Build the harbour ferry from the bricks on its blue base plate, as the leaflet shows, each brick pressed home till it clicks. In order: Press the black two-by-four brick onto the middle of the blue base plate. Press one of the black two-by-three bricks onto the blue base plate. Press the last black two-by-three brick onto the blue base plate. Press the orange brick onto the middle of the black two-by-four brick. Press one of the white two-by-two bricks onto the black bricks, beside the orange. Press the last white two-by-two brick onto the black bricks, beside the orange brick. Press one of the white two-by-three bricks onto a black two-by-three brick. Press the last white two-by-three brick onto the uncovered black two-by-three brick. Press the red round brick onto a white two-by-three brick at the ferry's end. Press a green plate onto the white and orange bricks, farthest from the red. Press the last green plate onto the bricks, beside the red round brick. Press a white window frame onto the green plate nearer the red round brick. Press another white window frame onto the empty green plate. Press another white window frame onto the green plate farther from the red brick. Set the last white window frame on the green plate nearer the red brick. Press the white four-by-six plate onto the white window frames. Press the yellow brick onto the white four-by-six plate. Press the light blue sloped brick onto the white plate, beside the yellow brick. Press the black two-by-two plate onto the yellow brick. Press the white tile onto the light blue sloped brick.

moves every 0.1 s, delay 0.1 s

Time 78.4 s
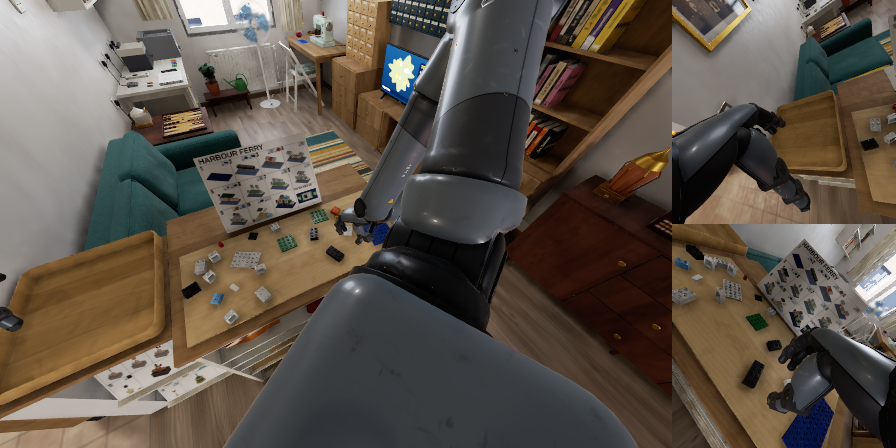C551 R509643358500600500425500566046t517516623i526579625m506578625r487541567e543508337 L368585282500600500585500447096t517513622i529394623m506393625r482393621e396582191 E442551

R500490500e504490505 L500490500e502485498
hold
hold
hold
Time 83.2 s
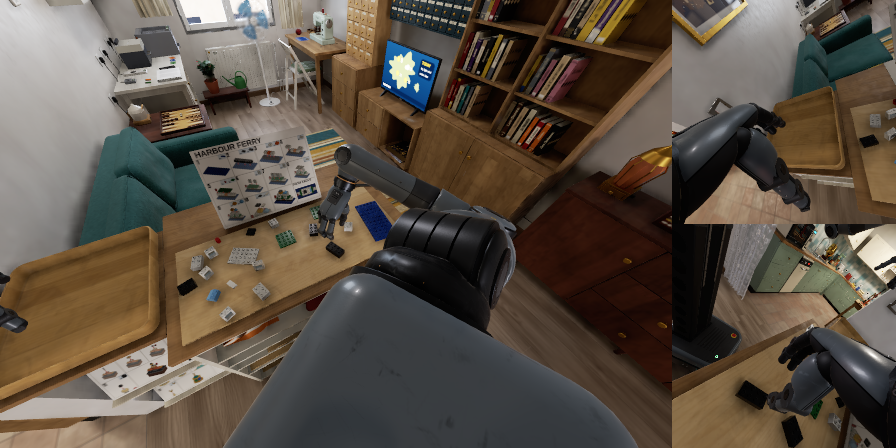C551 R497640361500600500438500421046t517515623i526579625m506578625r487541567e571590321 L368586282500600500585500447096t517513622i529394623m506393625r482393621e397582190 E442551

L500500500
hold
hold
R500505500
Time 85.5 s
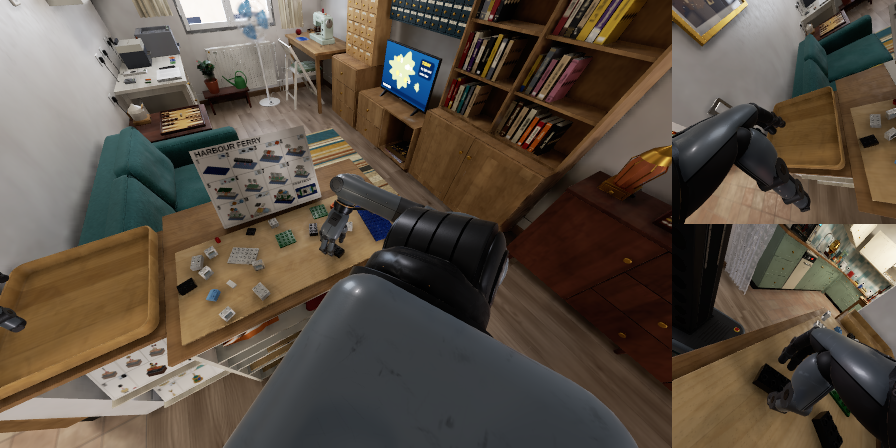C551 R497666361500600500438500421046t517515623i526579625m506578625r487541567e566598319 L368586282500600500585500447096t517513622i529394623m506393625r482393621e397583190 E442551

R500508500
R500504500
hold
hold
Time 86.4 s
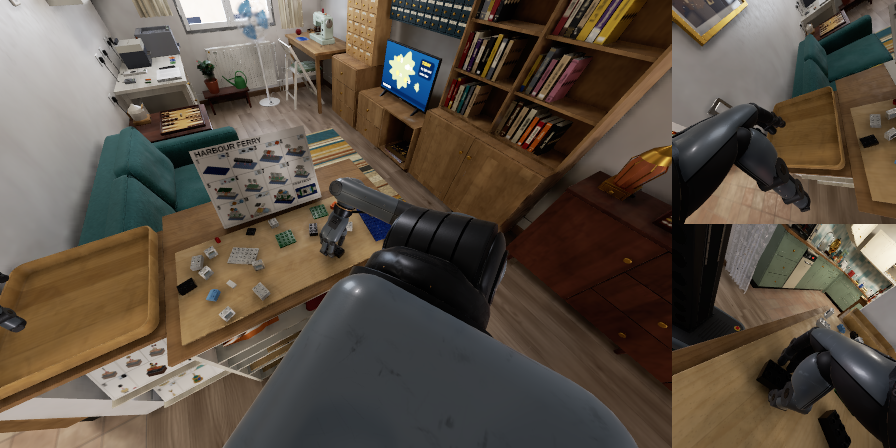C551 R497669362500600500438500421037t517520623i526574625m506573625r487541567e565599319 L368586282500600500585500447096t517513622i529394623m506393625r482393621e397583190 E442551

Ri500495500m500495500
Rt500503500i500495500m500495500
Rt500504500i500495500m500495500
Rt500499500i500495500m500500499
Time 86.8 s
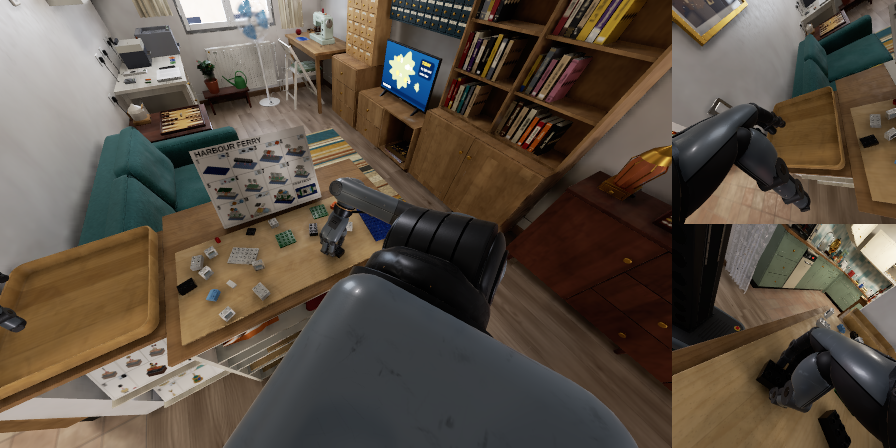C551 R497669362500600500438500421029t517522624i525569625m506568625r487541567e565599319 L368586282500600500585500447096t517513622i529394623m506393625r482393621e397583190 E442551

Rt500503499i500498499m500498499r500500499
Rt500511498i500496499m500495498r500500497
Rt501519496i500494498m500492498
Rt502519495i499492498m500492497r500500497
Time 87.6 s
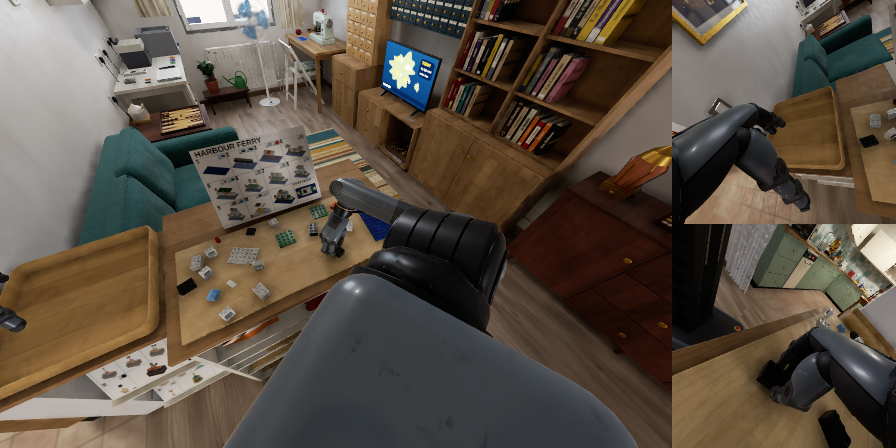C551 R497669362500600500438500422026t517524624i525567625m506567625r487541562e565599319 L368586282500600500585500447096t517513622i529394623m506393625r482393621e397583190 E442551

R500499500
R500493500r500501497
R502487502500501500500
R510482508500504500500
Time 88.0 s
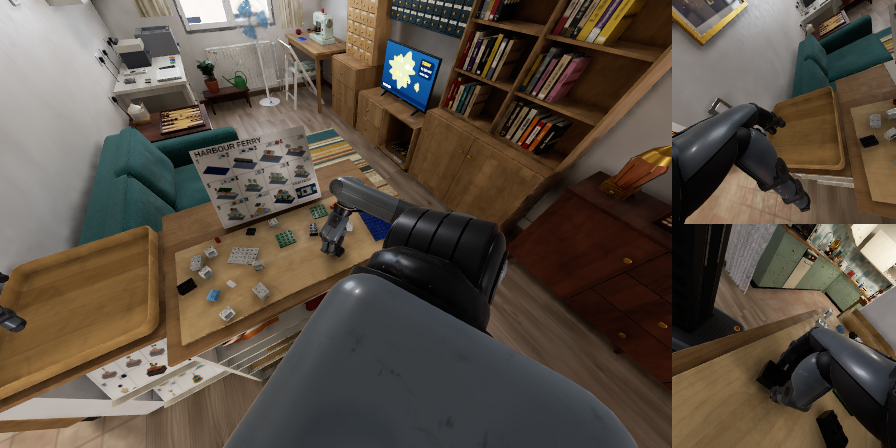C551 R497667362500600500438500422026t517524623i525567625m506567625r487541558e565598319 L368586282500600500585500447096t517513622i529394623m506393625r482393621e397583190 E442551

R518481517500507500500r500501499
R528483525500510500500
R534485531500512500500
R537490534500513500500
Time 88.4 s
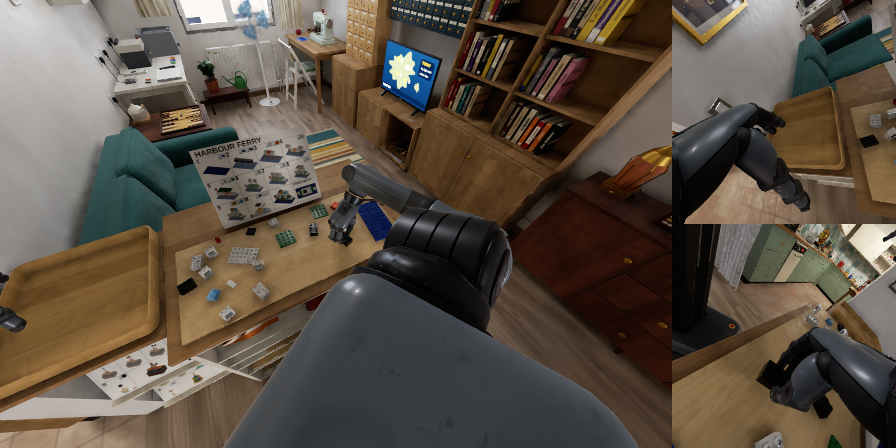C551 R506659370500600500429500429026t517524623i525567625m506567625r486542557e569595319 L368586282500600500585500447096t517513622i529394623m506393625r482393621e397583190 E442551

R536495535500514500500
R537500535500514500500
R537503535500513500500
R536505534501513500500
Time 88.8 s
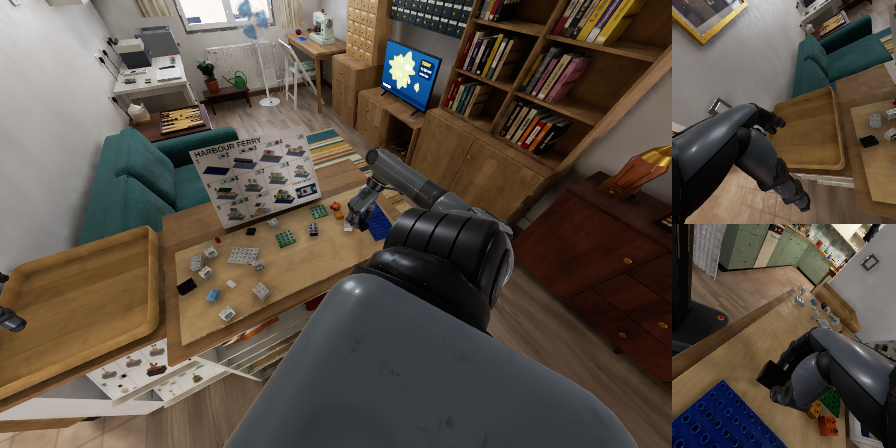C551 R522657385499600500416499445026t517524623i525567625m506567625r486543557e570592321 L368586282500600500585500447096t517513622i529394623m506393625r482393621e397583190 E442551

R534506532501513499500
R528508526500510499500
R520509519500507500500
R511510510501504499500
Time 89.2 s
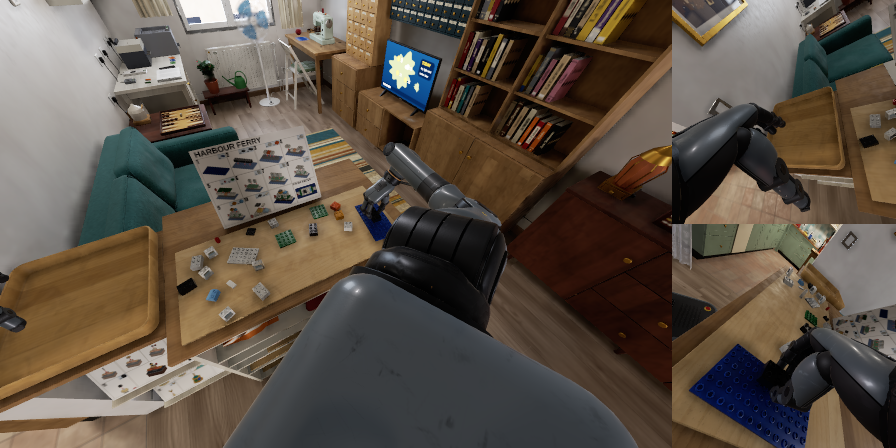C551 R535661397499600499408499460026t517524623i525567625m506567625r486543557e566591326 L368586282500600500585500447096t517513622i529394623m506393625r482393621e397583190 E442551

R505510504501502499500
R501506501
R500502500
hold
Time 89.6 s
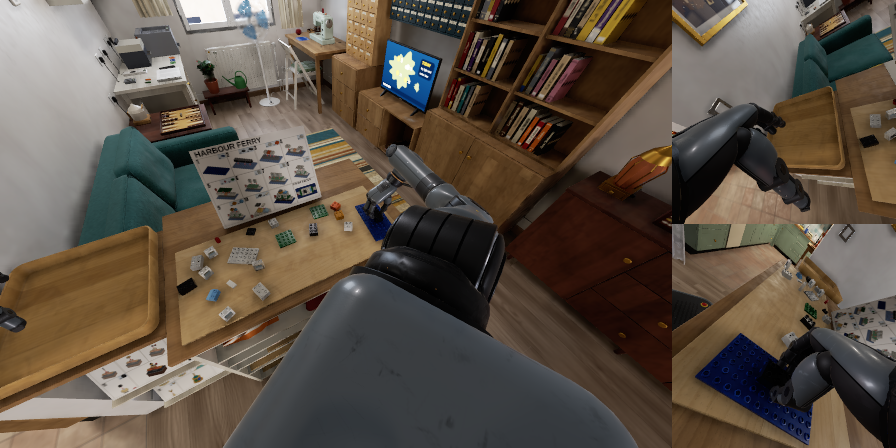C551 R537664400500600500407500463026t517524623i525567625m506567625r486543557e564591328 L368586282500600500585500447096t517513622i529394623m506393625r482393621e397583190 E442551

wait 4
R500503499500499499500
R500505499
R500505499
R500504499
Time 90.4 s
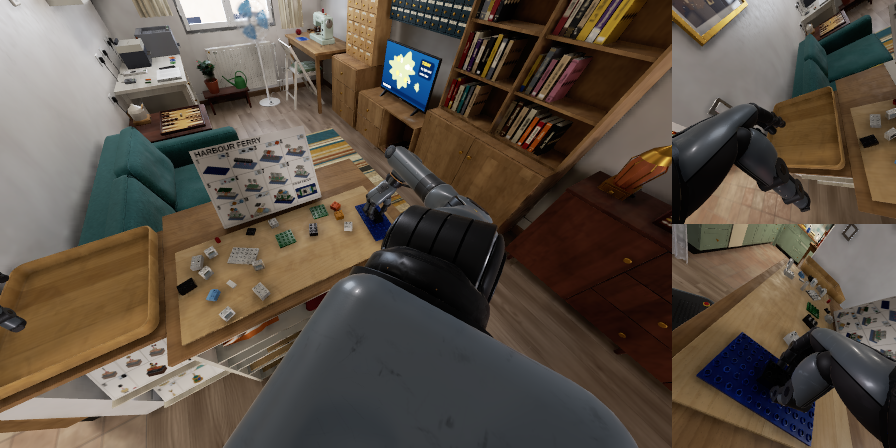C551 R537665399501600500408501462026t517524623i525567625m506567625r486543557e563591328 L368586282500600500585500447096t517513622i529394623m506393625r482393621e397583190 E442551

R500502498
R499501498
R500501498
R502500499
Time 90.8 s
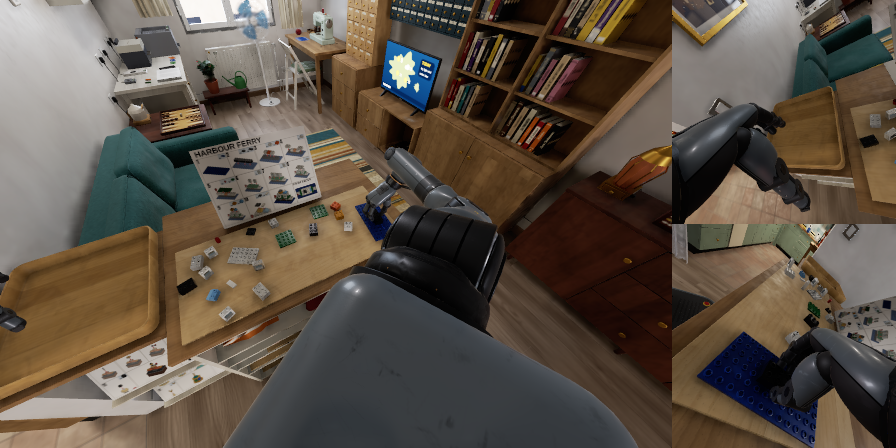C551 R537666399501600500408501462026t517524623i525567625m506566625r486543557e563592328 L368586282500600500585500447096t517513622i529394623m506393625r482393621e397583190 E442551

R502500500
R502500501
R500500502
R499500502
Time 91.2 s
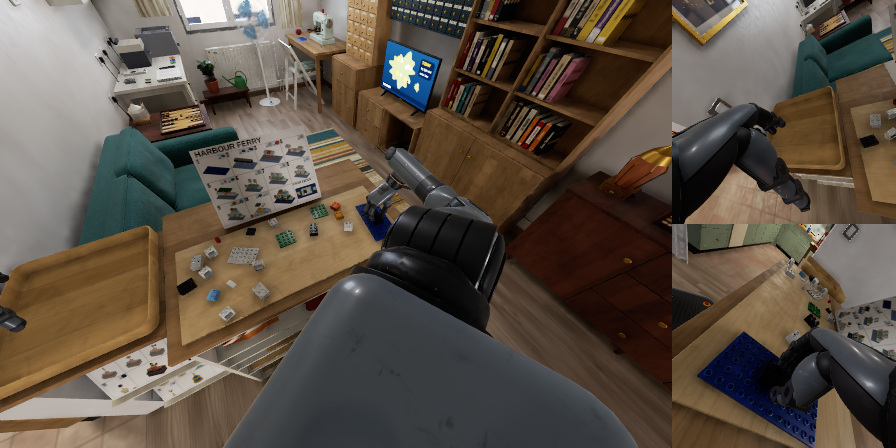C551 R537666399501600500408501462026t517524623i525567625m506566625r486543557e564592328 L368586282500600500585500447096t517513622i529394623m506393625r482393621e397583190 E442551

R499500500
hold
hold
hold
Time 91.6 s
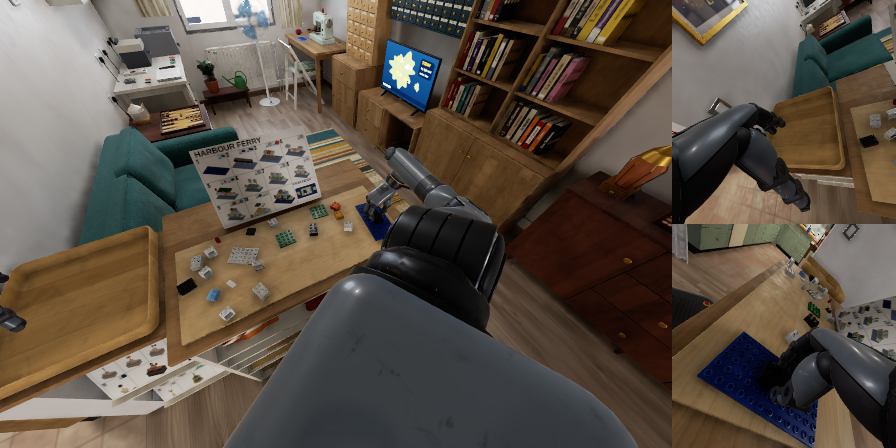C551 R537666399501600500408501462026t517524623i525567625m506566625r486543557e563592328 L368586282500600500585500447096t517513622i529394623m506393625r482393621e397583190 E442551

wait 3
R500503499t503528491i499486495m500486494
R500506499t504535487i499483494m500483492
R500509499501500499500i499483494m500482492
R500512499t505537486i499482494
R500515500t505536486m500482493
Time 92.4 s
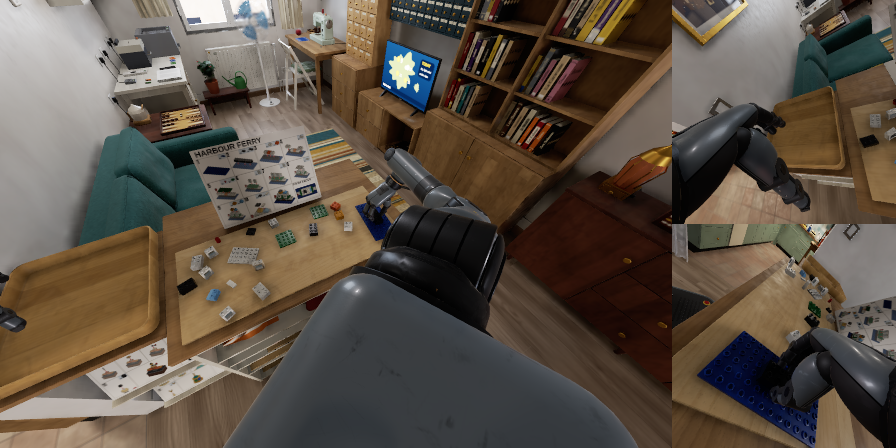C551 R537667399501600501408501462025t517524623i525566624m506565624r486543557e563592329 L368586282500600500585500447096t517513622i529394623m506393625r482393621e397583191 E442551

R500516500
hold
R501514500
hold
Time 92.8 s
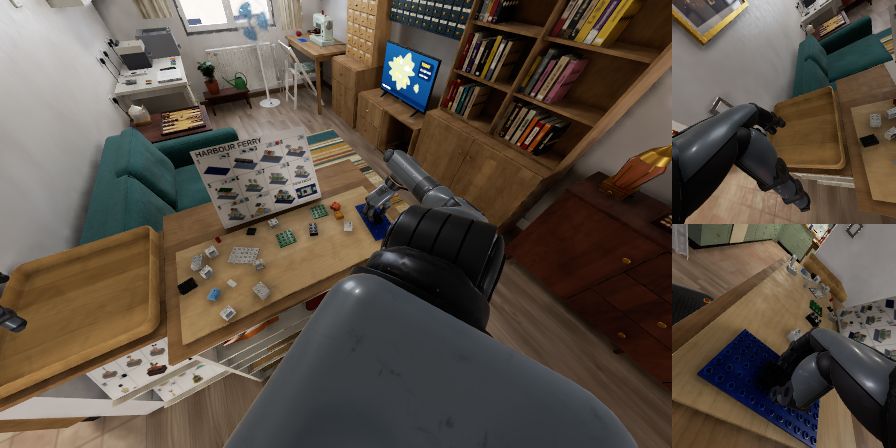C550 R537668400501600502408502462025t517524623i525565624m506565624r486543557e562593330 L368586282500600500585500447096t517513622i529394623m506393625r482393621e397583192 E442551

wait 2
R501508500
R501502500t502529491i499487496m500487495
R501502500t501510498i500495499m500495499
Rt500499500i500501500m500500499
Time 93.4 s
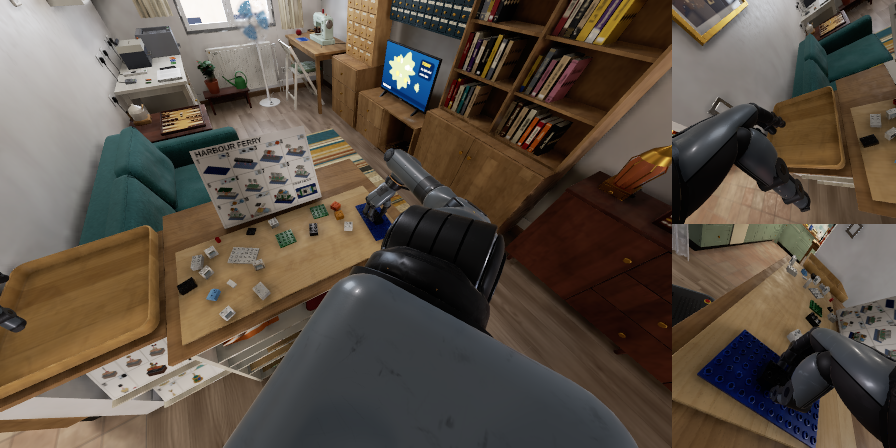C551 R537667399502600501408502462025t517523623i525566624m506565624r486543557e563592328 L368586282500600500585500447096t517513622i529394623m506393625r482393621e397583190 E442551

R500502499t500499500i500501500m500501500
R501502499t500498500i500502500m500501500 L501500501
Rt500499500i500502500m500502500
Rt500496500i501506500m500506500r500499501
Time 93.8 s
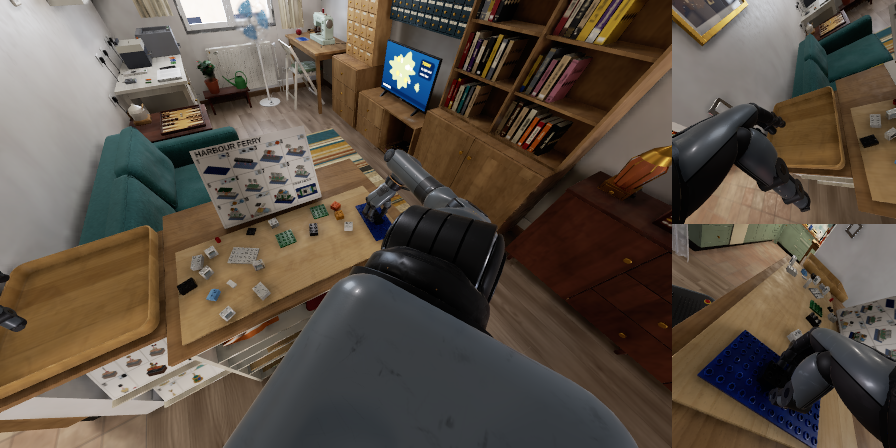C551 R537667399502600501408502462030t517521624i525568624m506567624r486543557e563592328 L368586282500600500585500447096t517513622i529394623m506393625r482393621e397583191 E442551

Rt500494500i501510500m500511500r500499505
R500500500t500495500i501511500r500498506
Rt500498500i501510500m500505500r500498506
R499500501i500502500r500499505 L499500499
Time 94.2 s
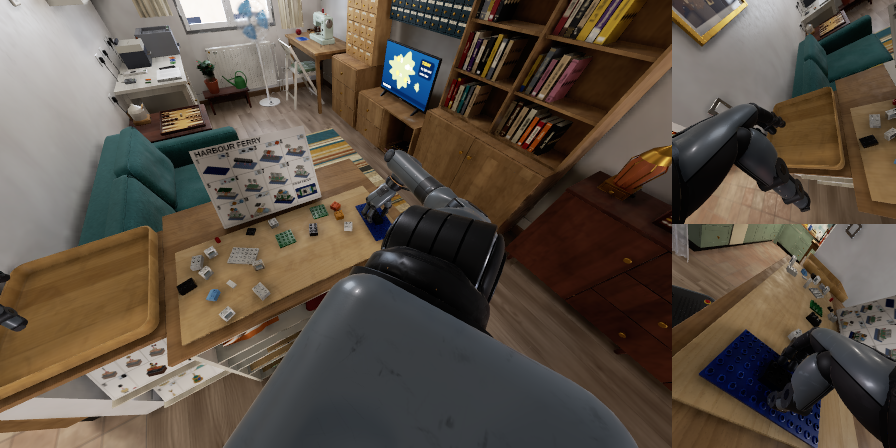C551 R537668399501600501408502462045t517516624i526578624m506577624r487541562e563592328 L368586282500600500585500447096t517513622i529394623m506393625r482393621e397583191 E442551

Ri500499500
Ri500497500
Rr500500501
Rr500500501
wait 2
R500491499
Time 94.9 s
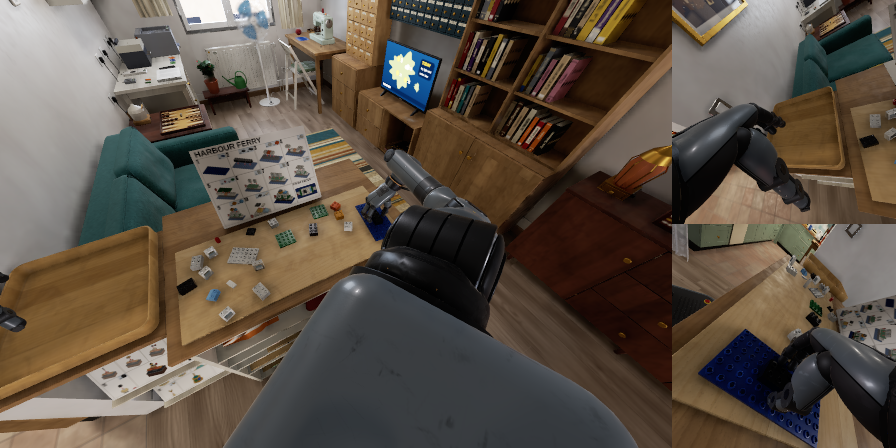C551 R537668399501600501408502462045t517516624i526577624m506577624r487540567e563592328 L368586282500600500585500447096t517513622i529394623m506393625r482393621e397583190 E442551

R498482499
R490476497500501500500
R479476495500502500500i500501500m500501500e511495493
R465485492500504500500
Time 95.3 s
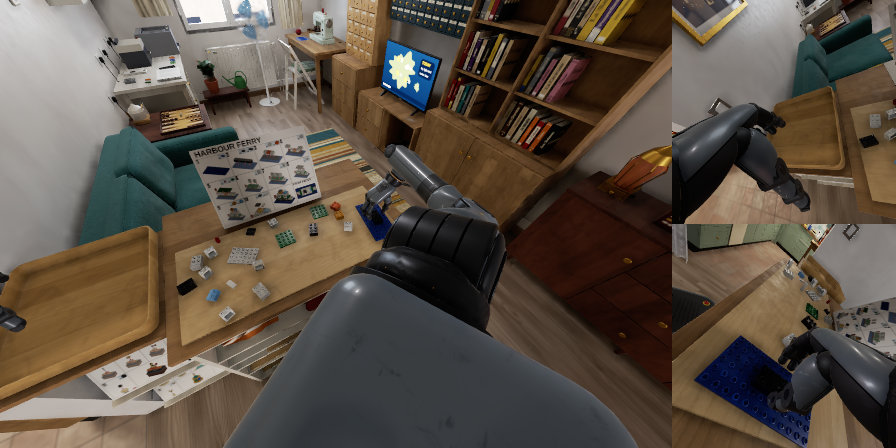C551 R535661398501600501407502462045t517516624i526577624m506577624r487540567e566591326 L368586282500600500585500447096t517513622i529394623m506393625r482393621e397583190 E442551

R453495490499506500500
R448501491499507501500
R447501493500506501500
R448501493500506501500
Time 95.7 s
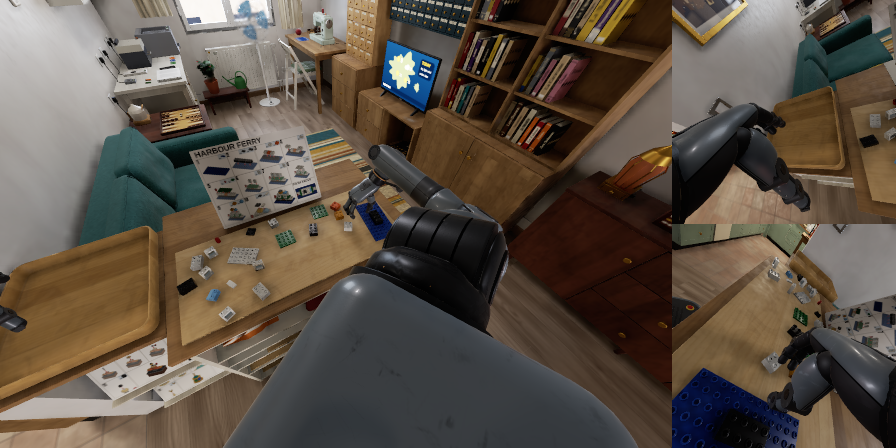C551 R517658395502600500405502470046t517516624i526578624m506578624r487540567e567593324 L368586282500600500585500447096t517513622i529394623m506393625r482393621e397583190 E442551

R448501492500506501500
R449501489500506501500
R450501487500506501500
R455501486500506501500
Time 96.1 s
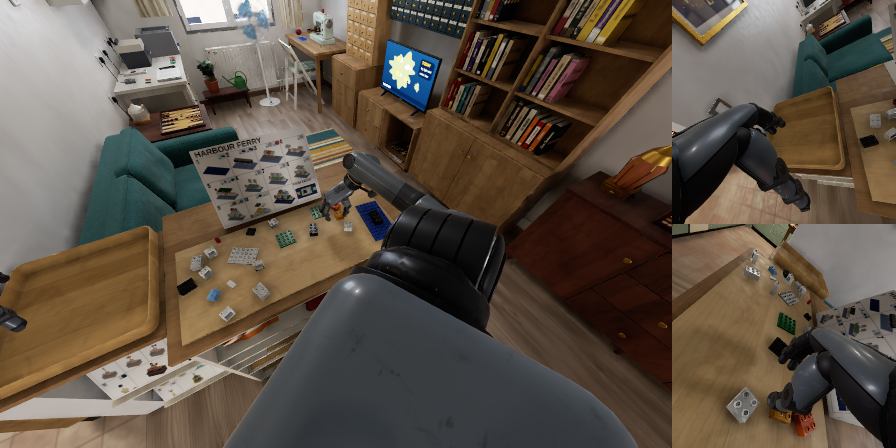C551 R495658391501600500402501478046t517516624i526578624m506578624r487540567e561598324 L368586282500600500585500447096t517513622i529394623m506393625r482393621e397583190 E442551

R461502486500505501500
R471502489500504501500
R482503492
R491502496
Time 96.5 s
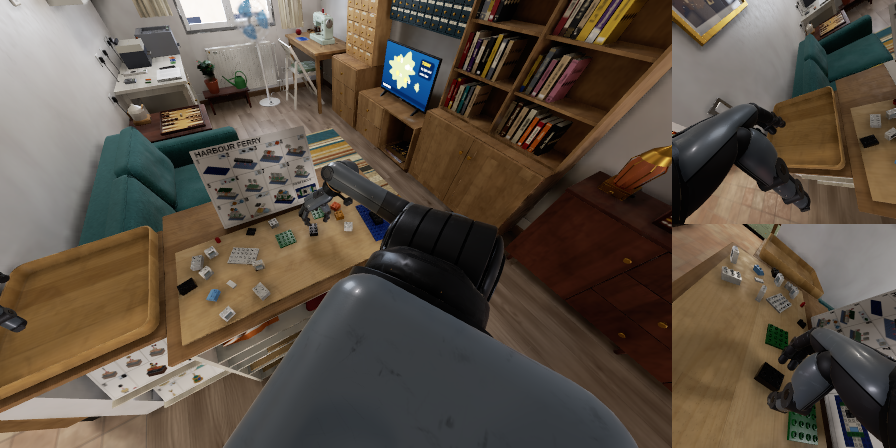C551 R478659385501600500401501486046t517516624i526578624m506578624r487540567e556602323 L368587282500600500585500447096t517513622i529394623m506393625r482393621e397583190 E442551

hold
hold
hold
hold
hold
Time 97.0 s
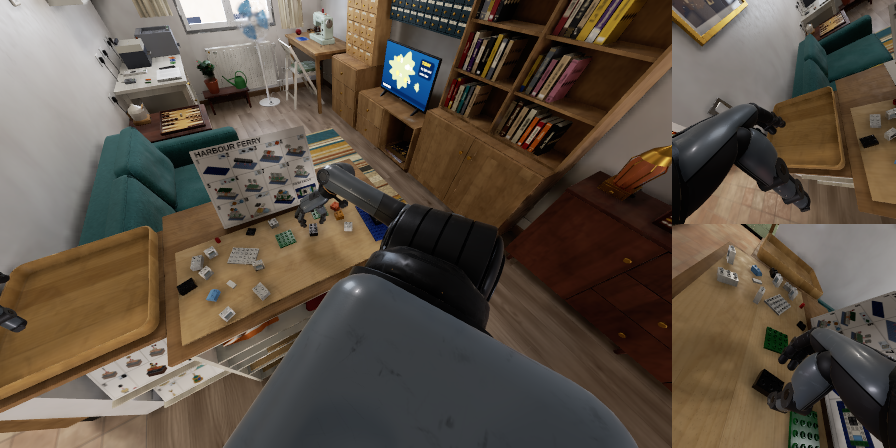C551 R476660384500600500401500486046t517516624i526578624m506578624r487540567e555603323 L368586282500600500585500447096t517513622i529394623m506393625r482393621e397583190 E442551

hold
R500508499500501500500
R500516498
R500518498
R499515500
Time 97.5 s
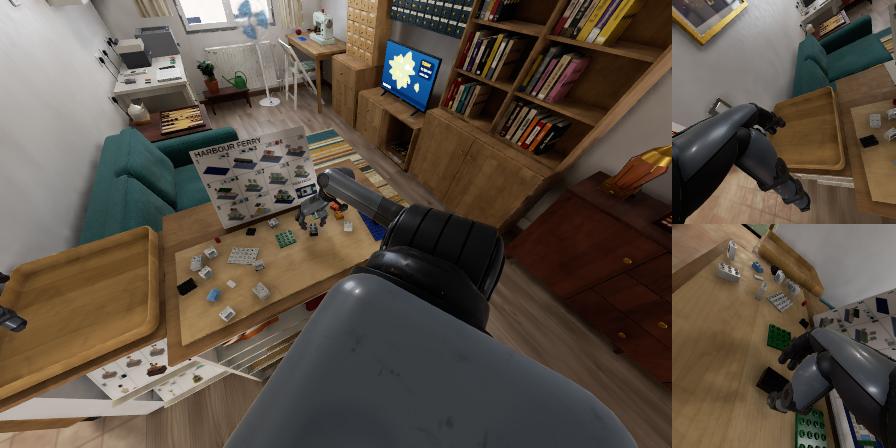C551 R476664384500600500401500487046t517516624i526578624m506578624r487540567e555604322 L368586282500600500585500447096t517513622i529394623m506393625r482393621e397583190 E442551

R500511500
R500508500
hold
hold
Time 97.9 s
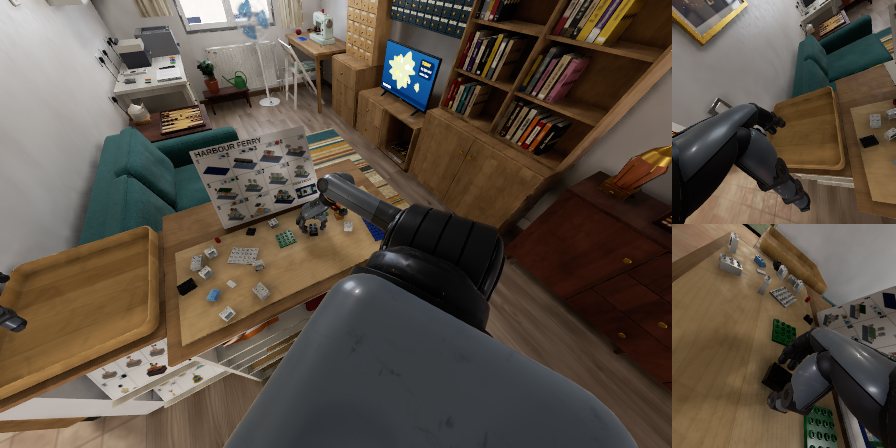C551 R476669384500600500401500487046t517516624i526578624m506578624r487540567e553605322 L368587282500600500585500447096t517513622i529394623m506393625r482393621e397583190 E442551

hold
Rt500505500i500496500m500496500
hold
Rt500505500i500496500m500496500
Rt500504500i500496500m500496500
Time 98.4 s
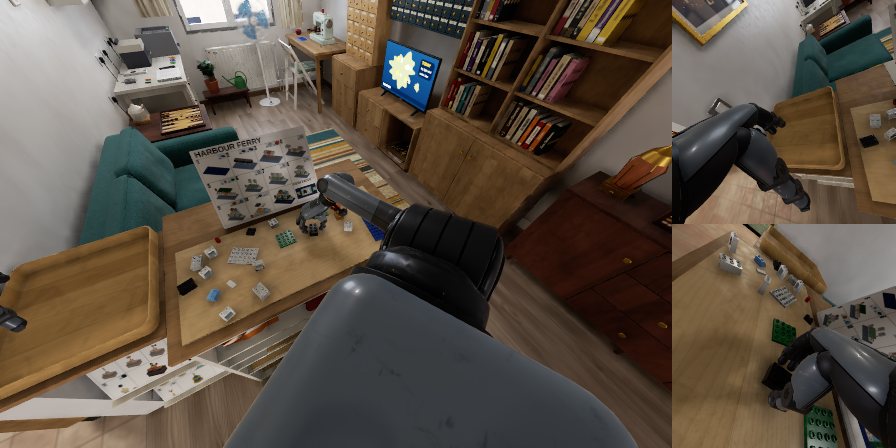C551 R476669384500600500401500487040t517519624i526575624m506576624r487540567e553605322 L368587282500600500585500447096t517513622i529394623m506393625r482393621e397583190 E442551

Rt500504500i500496500m500496500
Rt500504500m500496501
Rt500504500i500496501m500496501
Rt500504500i500496500m500496500
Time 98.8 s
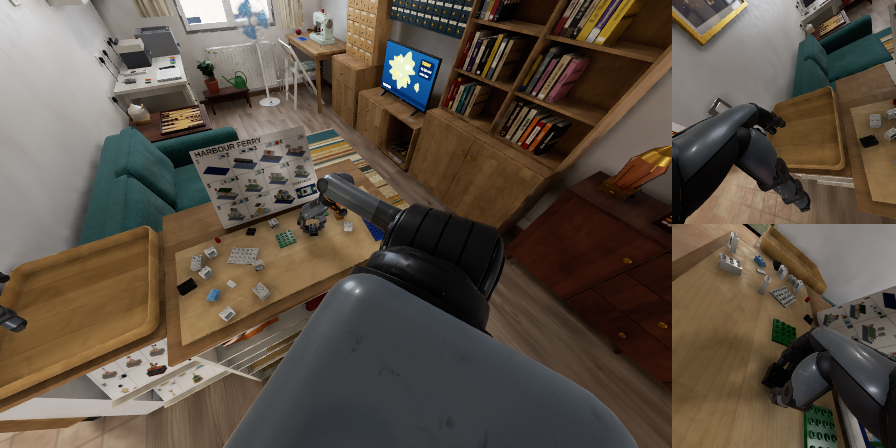C551 R476669384500600500401500487031t517523624i526571624m506571624r487540567e553605322 L368586282500600500585500447096t517513622i529394623m506393625r482393621e397583190 E442551

Rt500499500i500496500m500499500
Rt500505499i500498499m500497499
Rt501512497i500496499m500495498r500500498
Rt502520495i500493498m500492497r500500497
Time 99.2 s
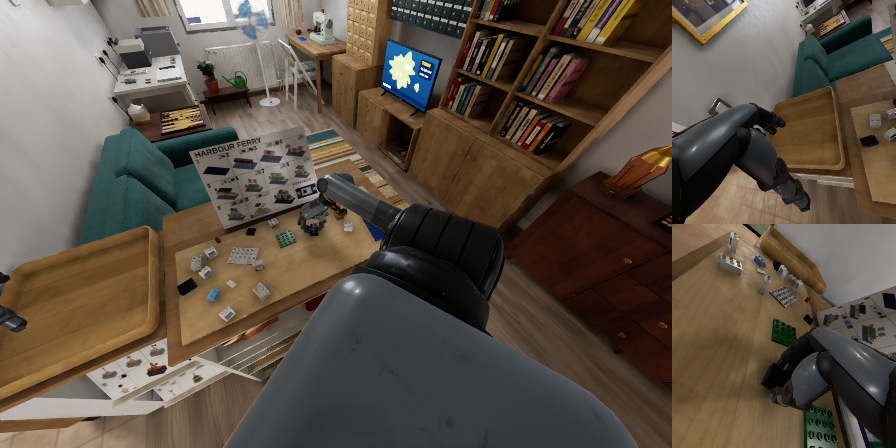C551 R476669384500600500401500487029t517523624i525568625m506569625r487540567e553605322 L368587282500600500585500447096t517513622i529394623m506393625r482393621e397583190 E442551

Rt502519495i499492498m500491497
Ri499491498r500500497
Rr500500497
Rm500491497
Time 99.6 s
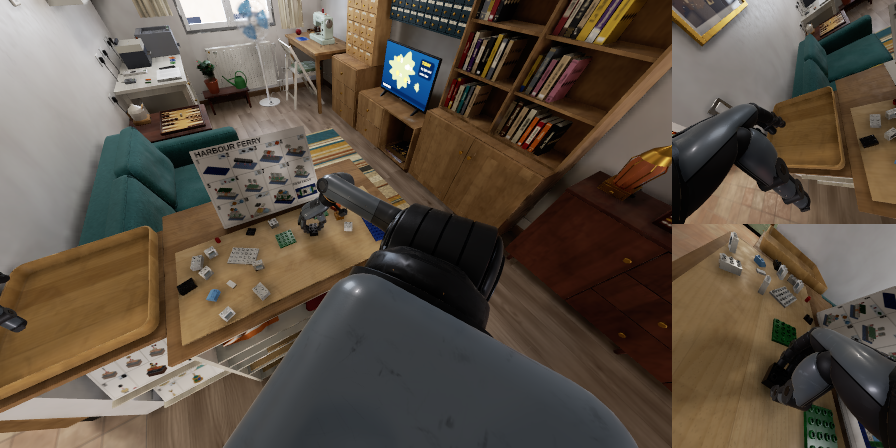C551 R476669384500600500401500487026t517526623i526569625m506569625r487540564e553605322 L368587282500600500585500447096t517513622i529394623m506393625r482393621e397583190 E442551

Rr500500497
R500496500
R501490500
R508484500500499500500r500501497
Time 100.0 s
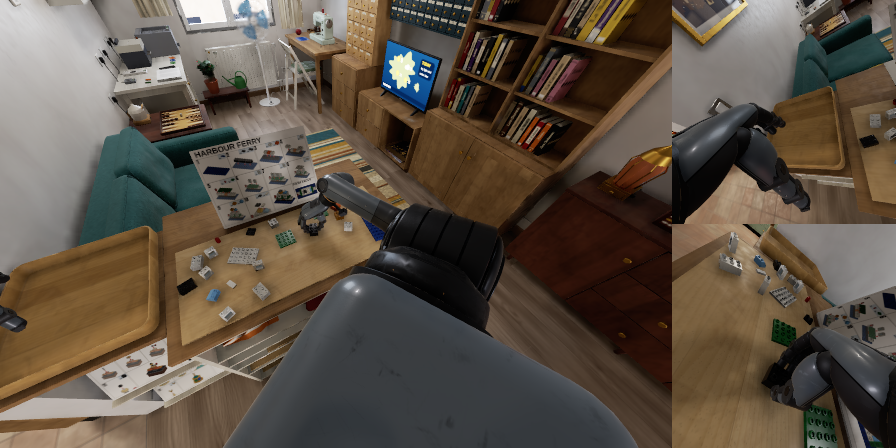C551 R476668384500600500401500487026t517526623i525569625m506569625r487540560e553605322 L368587282500600500585500447096t517513622i529394623m506393625r482393621e397583190 E442551

R520482499500498500500
R534484499500496500500
R544487500500495500500
R550489502500495500500r500502499
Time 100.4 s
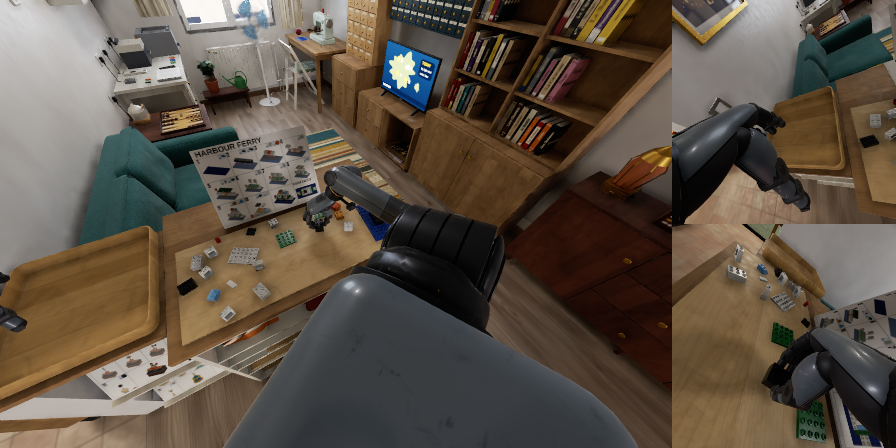C551 R484661384500600500401500484026t517526623i525569625m506569625r487541557e560602321 L368587282500600500585500447096t517513622i529394623m506393625r482393621e397583190 E442551

R551490504499495500500
R551492505499495500500
R551495506499494500500
R552498504499494499500
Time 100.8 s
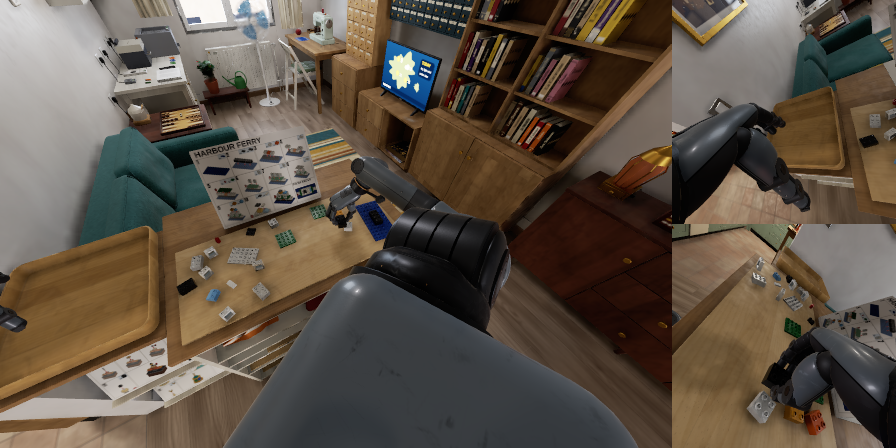C551 R505657385499600500403499477026t517526623i525569625m506569625r486543556e569596317 L368586282500600500585500447096t517513622i529394623m506393625r482393621e397583190 E442551

R552498502499495499500
R552497499500495500500
R551497497500495500500
R545500495500495499500
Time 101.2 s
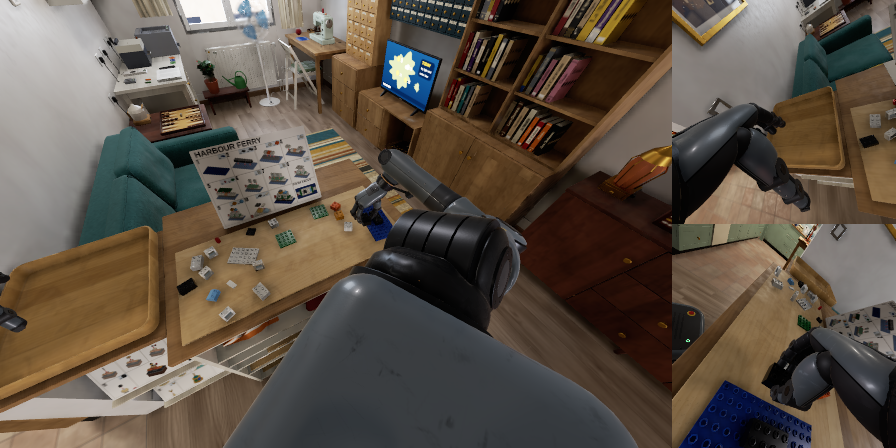C551 R527656386499600500405499469026t517526623i525569625m506569625r486543556e575592315 L368587282500600500585500447096t517513622i529394623m506393625r482393621e397583190 E442551

R534504495499496499500
R522507496
R510509499500499500500
R503509499
